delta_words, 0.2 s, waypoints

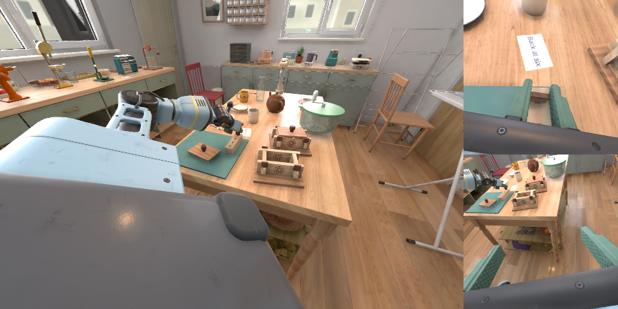R 288 135 -175, 6 40 92, 100 -3 -5, 110. L 35 412 771, 42 66 63, 83 0 -56, 25. Base. Head 69 37. Camera 490, 0 60 80, 100 0 0

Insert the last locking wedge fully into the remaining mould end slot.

R right 0 L up 15 ccw 5 close 25 B500500500
